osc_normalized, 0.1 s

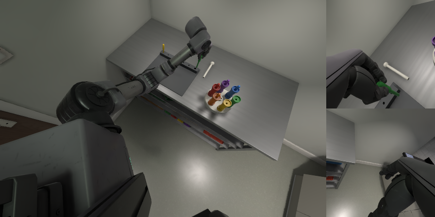R 486 -386 1225, 0 0 -100, 100 0 0, 96, tips 15 -12 123, 26 105 124, 5 106 125, -16 106 122, -40 102 103. L 603 481 1083, 0 0 -100, -98 -21 0, 7, tips 15 -34 124, 21 -56 125, 5 -58 125, -12 -43 56, -28 -40 51. Base. Head 69 69. Camera 180 52 1613, 13 34 -93, 93 -36 0

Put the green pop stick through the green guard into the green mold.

[0.000, 0.000, 0.000, 0.000, 0.000, 0.000, -1.00, 0.000, 0.000, 0.000, 0.000, 0.000, 0.000, 0.000, 0.000, 0.000, 0.000, 0.000, 0.000, 0.000, 0.000, 0.000, 0.052, -0.139, 0.019, 0.002, -0.001, -0.048, 1.00, 0.000, 0.000, 0.000, 0.000, 0.000, 0.000, 0.000, 0.000, 0.000, 0.000, 0.000, 0.000, 0.000, 0.000, 0.000, 0.000, 0.000, 0.000, 0.000, 0.000]
